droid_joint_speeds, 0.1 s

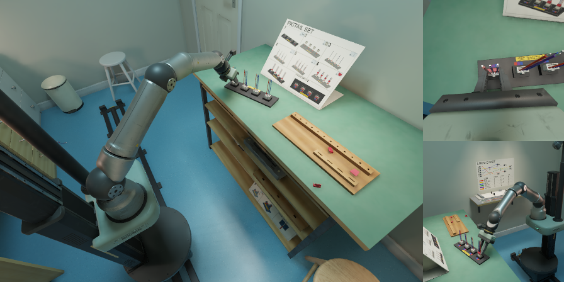R joints -21 51 9 62 -22 32 22, 765 332 52, 57 18 -80, 31 -95 1, 24. Torso joints 378. Base. Camera 223 -467 697, 26 58 -77, 87 -49 -8

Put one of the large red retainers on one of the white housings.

[0.06, 0.01, 0.07, 0.01, 0.01, -0.03, -0.12, 0.69, 0.000, 0.000, 0.000, 0.00]
